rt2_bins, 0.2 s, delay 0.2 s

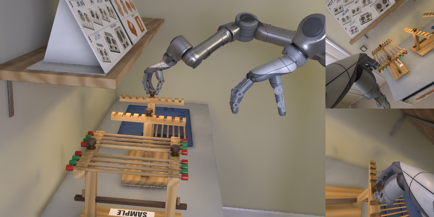R 839 -199 309, 0 1 -100, 90 -43 -1, 20, tips 16 33 133, 25 69 135, 7 70 135, -11 64 131. L 519 431 461, 0 0 -100, -100 0 0, 104, tips 9 10 133, 25 -112 135, 6 -113 135, -11 -113 131. Base. Camera 734 1394 755, 3 -95 -31, -100 -6 6

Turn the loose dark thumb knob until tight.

0 128 129 128 128 128 88 242 127 123 130 128 131 129 128 129 128 128 128 128 128 128 128 128 128 128 0 128 128 128 128 128 128 128 128 128 128 128 128 128 128 128
